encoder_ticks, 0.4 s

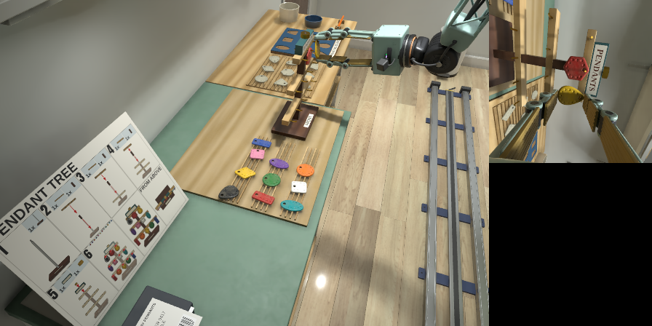R joints 40 44 118 135 65 -79, 877 -423 1118, 98 2 -21, 21 4 98, 60. Torso joints 160. Base. Camera 479 644 1656, 40 -61 -68, -84 -55 0
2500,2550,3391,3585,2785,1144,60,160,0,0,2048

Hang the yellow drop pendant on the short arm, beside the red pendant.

2499,2614,3384,3618,2941,1116,56,160,0,0,2048
